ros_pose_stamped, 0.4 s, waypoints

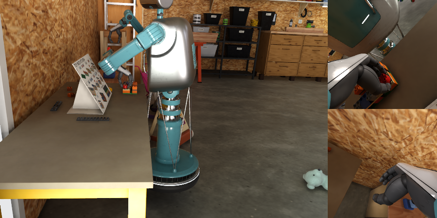R 500 -329 1036, 0 0 -100, 100 -9 0, 40, tips 15 19 124, 21 74 125, 4 74 125. L 316 -6 776, 0 -3 -100, 98 20 0, 28, tips 15 -24 124, 22 -66 124, 3 -68 125. Base. Camera -236 1783 1223, 15 -94 -31, -98 -17 5
right_pose: {position: {x: 0.5002, y: -0.3292, z: 1.0357}, orientation: {x: 0.737, y: 0.676, z: 0.000, w: 0.001}}
right_gripper: {position: 0.0401}
right_thumb: {thumb_x: 0.0147, thumb_y: 0.0191, thumb_z: 0.1240}
right_index: {index_x: 0.0208, index_y: 0.0741, index_z: 0.1254}
right_middle: {middle_x: 0.0042, middle_y: 0.0743, middle_z: 0.1252}
left_pose: {position: {x: 0.3164, y: -0.0062, z: 0.7762}, orientation: {x: 0.633, y: 0.774, z: -0.011, w: 0.010}}
left_gripper: {position: 0.0281}
left_thumb: {thumb_x: 0.0145, thumb_y: -0.0242, thumb_z: 0.1235}
left_index: {index_x: 0.0216, index_y: -0.0660, index_z: 0.1244}
left_middle: {middle_x: 0.0033, middle_y: -0.0685, middle_z: 0.1246}
base: {forward: 0.0000, left: 0.0000, turn_left: 0.000}

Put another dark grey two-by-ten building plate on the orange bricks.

right_pose: {position: {x: 0.5003, y: -0.3292, z: 1.0356}, orientation: {x: 0.737, y: 0.676, z: 0.000, w: 0.001}}
right_gripper: {position: 0.0403}
right_thumb: {thumb_x: 0.0148, thumb_y: 0.0184, thumb_z: 0.1240}
right_index: {index_x: 0.0207, index_y: 0.0743, index_z: 0.1255}
right_middle: {middle_x: 0.0045, middle_y: 0.0744, middle_z: 0.1252}
left_pose: {position: {x: 0.3166, y: -0.0052, z: 0.7909}, orientation: {x: 0.631, y: 0.775, z: -0.011, w: 0.010}}
left_gripper: {position: 0.0393}
left_thumb: {thumb_x: 0.0155, thumb_y: -0.0195, thumb_z: 0.1247}
left_index: {index_x: 0.0216, index_y: -0.0730, index_z: 0.1249}
left_middle: {middle_x: 0.0033, middle_y: -0.0741, middle_z: 0.1249}
base: {forward: -0.0001, left: 0.0001, turn_left: 0.000}
